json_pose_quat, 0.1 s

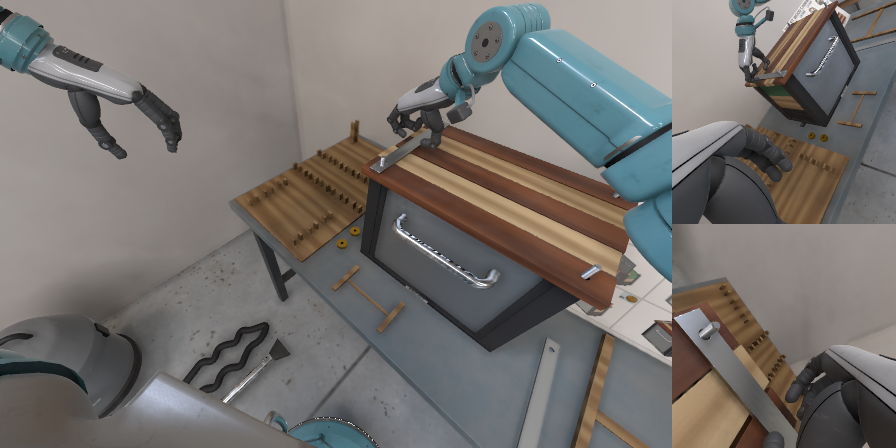R 667 38 282, 21 -12 -97, 42 91 -2, 21, tips 17 22 107, 17 72 108, 6 43 73. L 402 439 340, 0 0 -100, -64 77 0, 60, tips 15 -10 124, 24 -84 125, 7 -84 125. Base. Head 20 49. Camera 172 27 558, 62 23 -75, 35 -94 0
{"right": {"position": [0.667, 0.038, 0.282], "rotation": [0.114, 0.214, 0.970, -0.036], "gripper": 0.021, "thumb": [0.017, 0.022, 0.107], "index": [0.017, 0.072, 0.108], "middle": [0.006, 0.043, 0.073]}, "left": {"position": [0.402, 0.439, 0.340], "rotation": [0.001, -0.343, 0.939, 0.001], "gripper": 0.060, "thumb": [0.015, -0.010, 0.124], "index": [0.024, -0.084, 0.125], "middle": [0.007, -0.084, 0.125]}, "base": [0.000, 0.000, 0.000], "head": [0.353, 0.850]}

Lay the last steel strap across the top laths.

{"right": {"position": [0.657, 0.024, 0.294], "index": [0.017, 0.073, 0.107], "middle": [0.006, 0.044, 0.074]}, "left": {"position": [0.401, 0.439, 0.340], "thumb": [0.015, -0.009, 0.124], "index": [0.024, -0.085, 0.125]}, "head": [0.351, 0.851]}
